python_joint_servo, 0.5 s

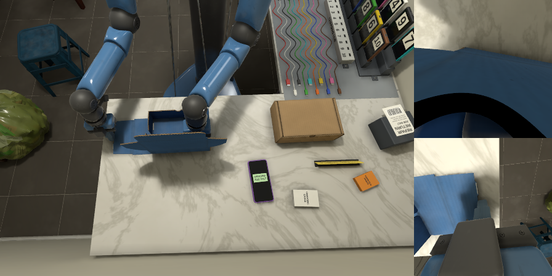R joints 5 13 82 3 -85 -24, 549 -249 15, 18 4 -98, 32 -95 2, 0. L joints -19 7 89 -6 -88 34, 496 93 17, 17 5 -98, 26 -96 0, 0. Torso joints 727. Base. Camera 741 186 857, -30 -7 -95, -21 98 -1
right.servo_j([0.093, 0.218, 1.431, 0.051, -1.480, -0.420])
right.gripper.move(0.000)
left.servo_j([-0.336, 0.129, 1.555, -0.101, -1.543, 0.598])
left.gripper.move(0.000)
torso.move(0.727)
base.move(0.000, 0.000, 0.000)

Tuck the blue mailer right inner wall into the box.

right.servo_j([0.247, 0.212, 1.410, 0.404, -1.482, -0.429])
left.servo_j([-0.335, 0.129, 1.517, -0.096, -1.500, 0.601])
left.gripper.move(0.003)
torso.move(0.726)
